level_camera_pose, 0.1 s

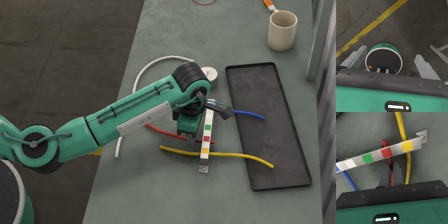R 14 1077 838, 0 100 0, -26 0 -97, 7. L -386 919 1374, 0 100 0, 60 0 -80, 110. Camera 1107, -3 76 65, 100 4 0
R504769460500600500474500403007 L404730594500600500560500420110

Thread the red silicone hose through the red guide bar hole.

R506769459500600500474500403000 L403730594500600500560500420110
